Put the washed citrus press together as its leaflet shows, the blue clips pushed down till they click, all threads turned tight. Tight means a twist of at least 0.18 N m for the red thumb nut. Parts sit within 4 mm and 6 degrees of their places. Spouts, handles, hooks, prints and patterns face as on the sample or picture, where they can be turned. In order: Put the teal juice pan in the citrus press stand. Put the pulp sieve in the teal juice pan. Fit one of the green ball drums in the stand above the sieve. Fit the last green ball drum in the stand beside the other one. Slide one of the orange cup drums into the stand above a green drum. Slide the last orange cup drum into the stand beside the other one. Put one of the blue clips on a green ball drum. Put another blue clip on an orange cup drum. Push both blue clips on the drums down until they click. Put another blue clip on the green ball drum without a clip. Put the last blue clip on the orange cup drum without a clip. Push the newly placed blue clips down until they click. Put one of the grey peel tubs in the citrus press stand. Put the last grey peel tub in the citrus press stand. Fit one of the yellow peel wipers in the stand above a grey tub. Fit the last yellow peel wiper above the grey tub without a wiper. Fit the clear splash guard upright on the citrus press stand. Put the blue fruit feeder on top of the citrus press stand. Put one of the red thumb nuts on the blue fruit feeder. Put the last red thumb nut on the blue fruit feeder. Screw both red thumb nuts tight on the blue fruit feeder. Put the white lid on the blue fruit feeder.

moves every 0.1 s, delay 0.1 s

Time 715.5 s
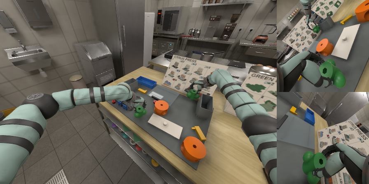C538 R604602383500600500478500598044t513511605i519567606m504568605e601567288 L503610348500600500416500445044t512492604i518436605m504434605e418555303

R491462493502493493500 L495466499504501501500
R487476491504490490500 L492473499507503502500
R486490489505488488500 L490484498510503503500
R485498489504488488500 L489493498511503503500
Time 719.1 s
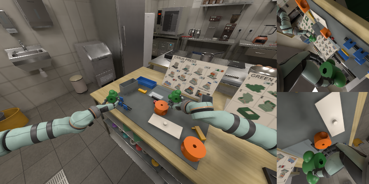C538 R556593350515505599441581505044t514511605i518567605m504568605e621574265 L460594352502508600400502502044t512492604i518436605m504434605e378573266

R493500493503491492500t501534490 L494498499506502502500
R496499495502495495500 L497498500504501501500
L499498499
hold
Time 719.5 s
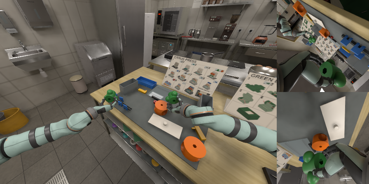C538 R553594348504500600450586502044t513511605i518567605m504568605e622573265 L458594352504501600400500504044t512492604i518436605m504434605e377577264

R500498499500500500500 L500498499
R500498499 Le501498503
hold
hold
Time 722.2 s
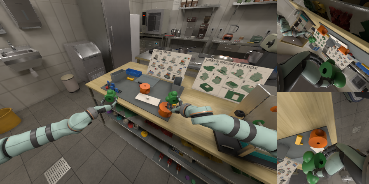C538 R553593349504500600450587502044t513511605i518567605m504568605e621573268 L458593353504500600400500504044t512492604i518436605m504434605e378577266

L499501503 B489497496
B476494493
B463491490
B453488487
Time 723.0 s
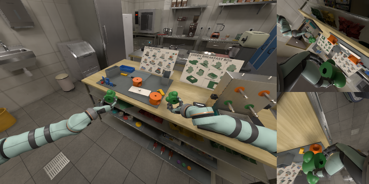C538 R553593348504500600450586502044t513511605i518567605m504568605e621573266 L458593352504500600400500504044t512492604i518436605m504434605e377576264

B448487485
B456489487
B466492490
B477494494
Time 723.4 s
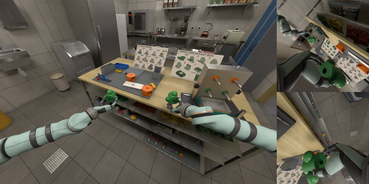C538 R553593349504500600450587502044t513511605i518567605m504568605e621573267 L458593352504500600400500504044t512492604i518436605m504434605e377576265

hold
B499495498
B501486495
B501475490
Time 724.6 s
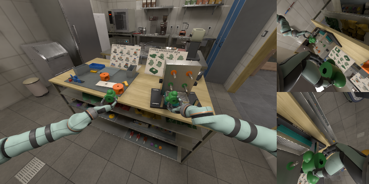C538 R553594348504501600450587502044t513511605i518567605m504568605e622573265 L458594352504500600400500504044t512492604i518436605m504434605e378576263

B500438477
B500444479
B500451481
B500459484
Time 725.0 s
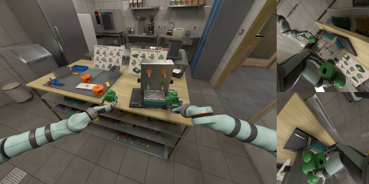C538 R553594348504500600450586502044t513511605i518567605m504568605e620573265 L458593352504500600400500504044t512492604i518436605m504434605e376576264

B500468487
B500478491
B500489496
Rt502534490
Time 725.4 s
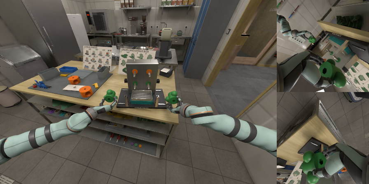C538 R552594348504500600450586502044t513511605i518567605m504568605e620573265 L457593352504500600400500504044t512492604i518436605m504434605e376576263

hold
hold
hold
hold
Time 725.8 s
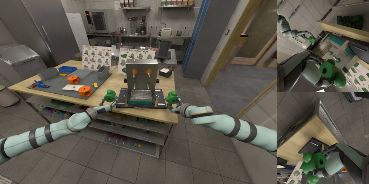C538 R553594348504500600450587502044t513511605i518567605m504568605e622573265 L458594352504500600400500504044t512492604i518436605m504434605e378576264

L513498501
L524499504501500499500
L536500508501501498500
L545501510501501498500
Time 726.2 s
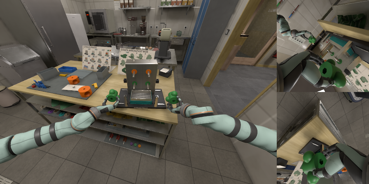C538 R553594348504500600450587502044t513511605i518567605m504568605e622573265 L463594353504500600400501504044t512492604i518436605m504434605e380578268

L550500510501501498500
L550501511501501498500e538514531
L543505517501501498500e538514526
L533509522
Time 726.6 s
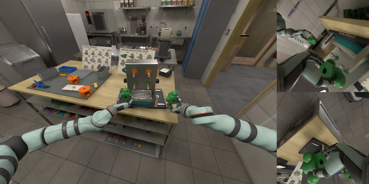C538 R553594348504501600450587502044t513511605i518567605m504568605e622573265 L484595358505498600400504506044t512492604i518436605m504434605e395584281

L519511523
L506510519
L500505510
L498501502501500500500
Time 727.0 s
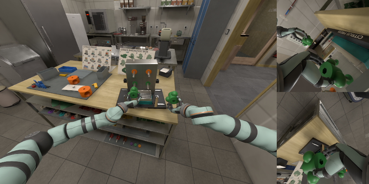C538 R553594348504501600450587502044t513511605i518567605m504568605e621573265 L494600368506497600400505506044t512492604i518436605m504434605e406590286

hold
hold
hold
hold
hold
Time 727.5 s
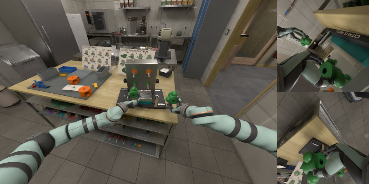C538 R553594348504500600450587502044t513511605i518567605m504568605e622573265 L493601369506497600400505506044t512492604i518436605m504434605e407591286

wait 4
L500498503500500499500
L500499507500501499500
L499500509
L500499510
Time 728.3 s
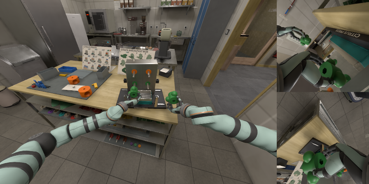C538 R553594348504500600450587502044t513511605i518567605m504568605e621573265 L494601371507497600400506507044t512492604i518436605m504434605e408592286

L500497514
L500497518
L501497521
L501497522
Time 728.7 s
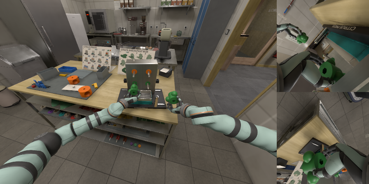C538 R553594348504500600450587502044t513511605i518567605m504568605e622573265 L494601378507497600400506507044t512492604i518436605m504434605e413593287

L501496521
L501497519
L500498514e538524491
L500499509
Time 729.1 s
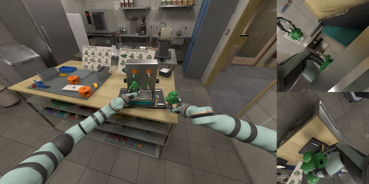C538 R553594348504501600450587502044t513511605i518567605m504568605e622573265 L494601388507497600400506507044t512492604i518436605m504435605e424599287

hold
hold
hold
hold
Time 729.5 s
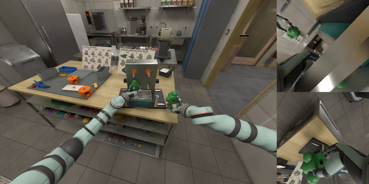C538 R553594348504500600450587502044t513511605i518567605m504568605e621573265 L494601391507497600400506507044t512492604i517436605m504435605e431603286

hold
Lt502481498i500512498m500505499
Lt501500500i500501500m500501500
Lt500501500i500499500m500499500
Lt500501500i500498500m500498500
Lt500501500i500498500m500497500
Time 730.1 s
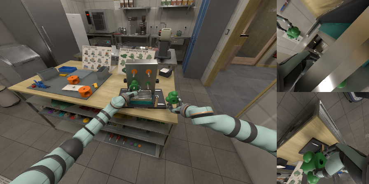C538 R553594348504500600450587502044t513511605i518567605m504568605e621573265 L494601391507497600400506507047t512495604i518435605m504434605e431603286

Lt500501500i500497500m500497500
Lt500505500i500492500m500492500
Lt501508500i500487500m500488500
Lt501505500m500491500
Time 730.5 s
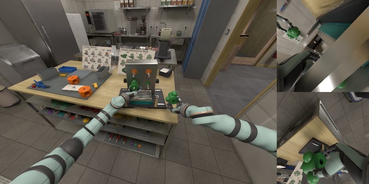C538 R553594348504500600450587502044t513511605i518567605m504568605e621573265 L494601391507497600400506507057t512498604i518429606m504427605e431603286

hold
Lt500499500
hold
R493498501 L499497493
R483499504501498500500 L501494482501500500500e470485506
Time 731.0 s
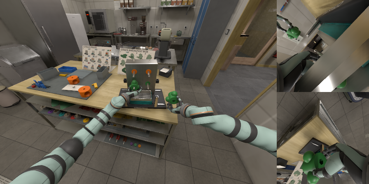C538 R553594348504500600450587502044t513511605i518567605m504568605e621573265 L494601391507497600400506507068t513502604i518420605m504421605e431603286

R470500507501497500500 L499494473499500499500e451464515
R458500511501496500500 L494497469495499498500e453458513
R451501513502495500500 L490497471490497497500
R450501513502495500500 L488492477486495496500
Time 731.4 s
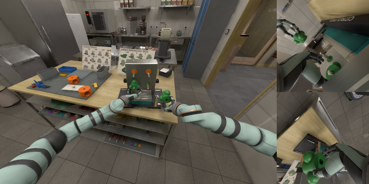C538 R541594352500500600450586500044t513511605i518567605m504568605e613578273 L494600381506499600400507506068t513501604i518420605m504420605e414591290

R456504516502496500500 L488491481483494495500
R464509523501497500500 L488490483483494495500
R476511525501497500500 L489490484483494495500
R490511522 L488490484483494495500
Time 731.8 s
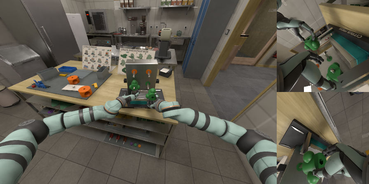C538 R522597360494497600450587500044t513511605i518567605m504568605e598583284 L488599372498522598401515495068t513501604i518420605m504420605e404577292

R499508515 L488489484483494494500
L489489484482493494500
R501499500 L489490483482493495500
L488491484483494495500
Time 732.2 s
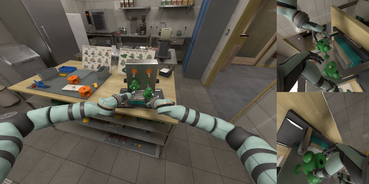C538 R519601367493497600450587499044t513511605i518567605m504568605e594583286 L483596365492547588404520480068t513501604i518420605m504420605e398565292

L488491485483494494500
L487490485483494494500e493473497
L487490485483494495500
L488491485483493495500
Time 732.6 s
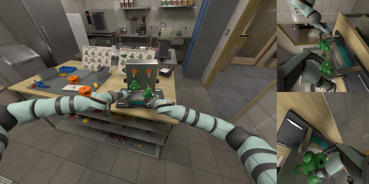C538 R519601368493497600450587499044t513511605i518567605m504568605e594583286 L477593358489569572408521466068t513501604i518420605m504420605e394554290

Rt504534490 L488491485482493494500
L488491485482494494500
L488491485483494495500
L487491485483494495500
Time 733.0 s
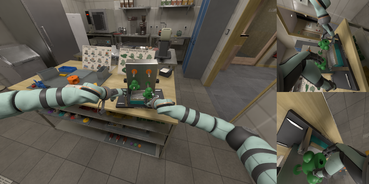C538 R519601368493497600450587499044t513511605i518567605m504568605e594583286 L471590351490586550414517452068t513501604i518420605m504420605e390545287

L487492485483494494500
L488492485483494494500
L488492485482493495500
L487492485482493495500
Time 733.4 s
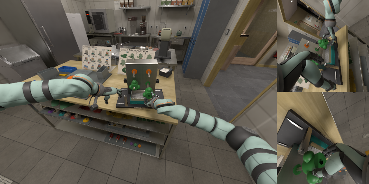C538 R519601368493497600450587499044t514511605i518567605m504568605e594583286 L466587345494596526420511441068t513501604i518420605m504420605e387538282

L489493487485495495500
L492495489489496496500
L495496493493497498500
hold
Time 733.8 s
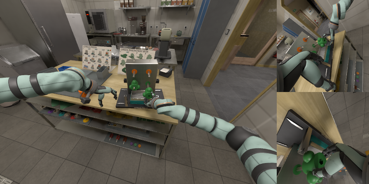C538 R519601368493497600450587499044t514511605i518567605m504568605e594583286 L461585339500600503426502433068t513501604i518420605m504420605e385534278

L500498498499500500500
hold
hold
hold
